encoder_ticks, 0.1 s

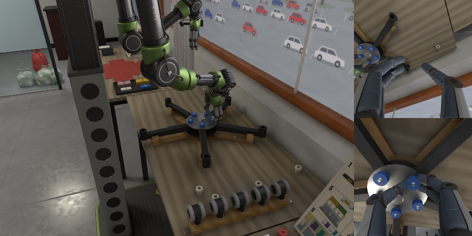R joints -19 0 75 42 -75 84, 405 -36 95, 0 0 -100, 23 -97 0, 18, tips 0 -19 144, 12 17 146, -12 16 145. L joints 4 -4 125 -30 -92 -138, 449 299 362, 0 0 -100, 58 81 0, 36, tips 0 27 145, 12 -25 146, -12 -26 146. Torso joints 797. Base. Camera -85 -1026 740, 26 83 -50, 95 -32 -3
1837,2047,2902,2523,1194,3002,18,0,-19,144,12,17,146,-12,16,145,2089,2005,3468,1710,996,476,36,0,27,145,12,-25,146,-12,-26,146,797,0,0,2048

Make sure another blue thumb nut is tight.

1839,2044,2905,2525,1198,3010,21,0,-21,144,12,20,146,-12,18,145,2088,2004,3468,1709,996,476,36,0,27,145,12,-26,146,-12,-26,146,797,0,0,2048
